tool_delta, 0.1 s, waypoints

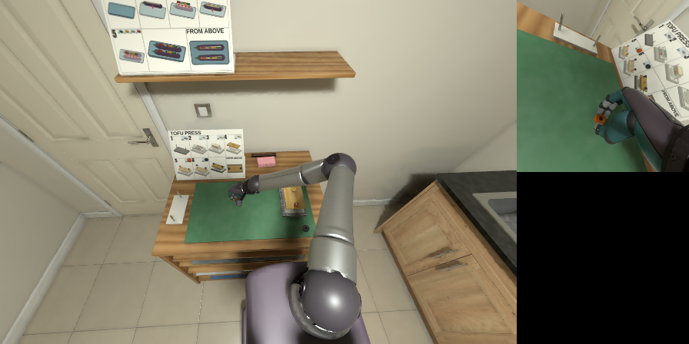R -112 872 524, 0 100 0, -86 0 52, 15, tips 16 33 123, 23 63 125, 6 63 124, -9 40 58, -21 40 53. Base. Camera 934, 0 77 63, 100 0 0

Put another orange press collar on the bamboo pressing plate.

R444459475500500501485t501510498i499494498m500495498r500500500l500501499 B500500500
